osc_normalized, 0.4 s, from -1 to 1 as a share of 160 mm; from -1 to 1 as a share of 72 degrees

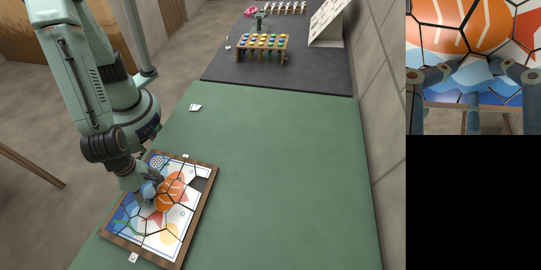R 333 -249 39, 0 0 -100, -18 -98 0, 49, tips 0 -32 147, 28 16 146, -29 17 147. Base. Camera 696 -305 596, -46 46 -76, 80 58 -14

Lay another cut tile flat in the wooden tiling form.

[0.000, 0.000, -0.011, 0.000, 0.000, 0.000, 0.25, 0.000, -0.075, 0.015, 0.064, 0.039, 0.012, -0.071, 0.056, 0.016, 0.000, 0.000, 0.000]
